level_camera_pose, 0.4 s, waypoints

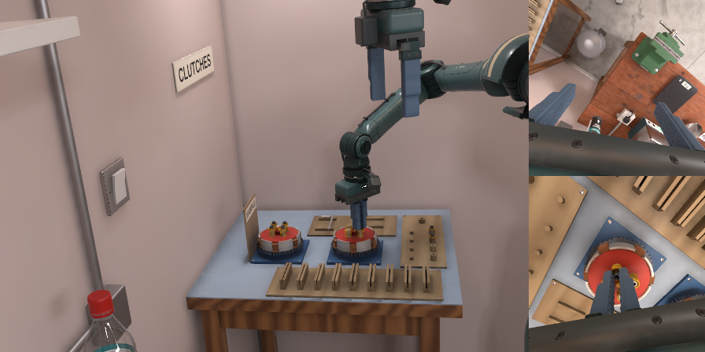R 182 640 1485, 0 100 0, -82 0 -57, 9. L 158 187 850, 0 100 0, 18 0 -98, 110. Base. Camera 724, -3 31 95, 100 9 0
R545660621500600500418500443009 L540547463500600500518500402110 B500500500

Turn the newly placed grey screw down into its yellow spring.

R545660621500600500405500531000
